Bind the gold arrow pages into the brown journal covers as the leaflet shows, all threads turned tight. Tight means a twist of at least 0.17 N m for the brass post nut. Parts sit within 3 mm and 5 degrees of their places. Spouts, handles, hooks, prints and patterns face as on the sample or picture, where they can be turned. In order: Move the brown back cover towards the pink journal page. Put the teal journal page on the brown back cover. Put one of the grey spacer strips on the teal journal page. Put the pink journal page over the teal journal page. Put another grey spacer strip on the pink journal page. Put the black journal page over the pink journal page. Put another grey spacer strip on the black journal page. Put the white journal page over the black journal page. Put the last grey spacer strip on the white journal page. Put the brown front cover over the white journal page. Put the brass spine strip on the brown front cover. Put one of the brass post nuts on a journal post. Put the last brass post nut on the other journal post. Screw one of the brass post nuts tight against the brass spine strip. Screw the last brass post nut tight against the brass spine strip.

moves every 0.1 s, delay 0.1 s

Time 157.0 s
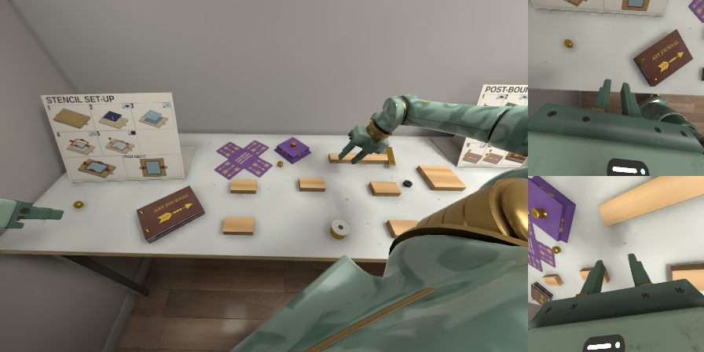C548 R584616378472595515594530488043e619543304 L384595308509588547598500481019e377556211 E466547

R557502512502507488500
R557501512502507488500e500501498
R557502513502507488500e498502501
R556502513503507488500e498501504
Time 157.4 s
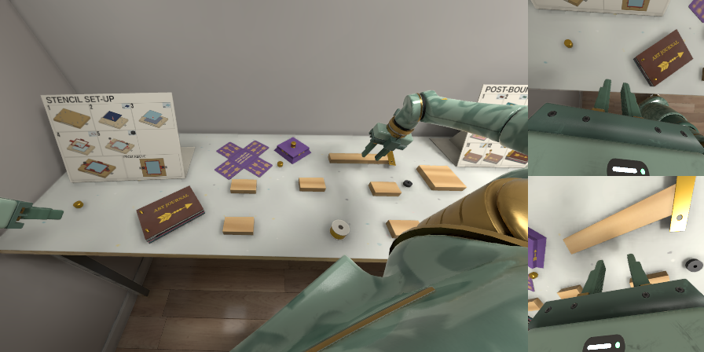C548 R608617383489597520596515478040e619543303 L384595308509588547598500481019e377556211 E466547

R552503512503506488500e496499506
R547503510502506490497e495499508
R536503508501505492500
R525503505501503494500
